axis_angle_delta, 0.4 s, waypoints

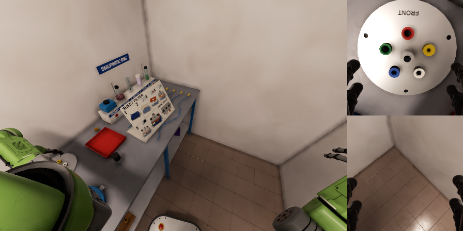R 425 -611 1120, 33 -47 -82, -82 -57 0, 126, tips 18 -74 147, 18 74 147, -18 74 147, -18 -74 147. L 243 761 908, 0 0 -100, 99 15 0, 125, tips 18 71 147, 18 -70 147, -18 -71 147, -18 70 147. Base. Camera 112 18 1577, 69 15 -70, 21 -98 0

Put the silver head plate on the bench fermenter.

right position: 0.0 0.0 0.0; thumb: 0.0 0.0 0.0; index: 0.0 0.0 0.0; middle: 0.0 0.0 0.0; ring: 0.0 0.0 0.0
left position: 0.5 0.2 -6.6; rotation: 0.80 -0.55 0.24 0.1; gripper: 12.5; thumb: 0.0 -0.1 0.0; index: 0.0 0.0 0.0; middle: 0.0 0.1 0.0; ring: 0.0 0.0 0.0
base: 0.0 0.0 0.0
